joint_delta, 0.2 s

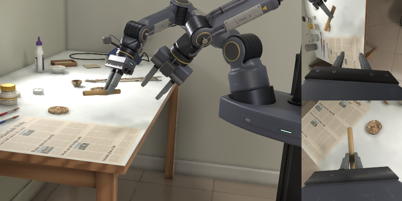R joints 94 52 86 108 96 -50 26, 456 -463 89, 52 -2 -85, -15 -99 -7, 15. L joints -40 53 -4 80 14 30 51, 497 -216 150, 20 -56 -81, -36 72 -59, 46. Torso joints 432. Camera 1366 626 463, -69 -67 -28, -71 71 5

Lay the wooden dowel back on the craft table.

R493481476498454495617485 L500501499499500501500500
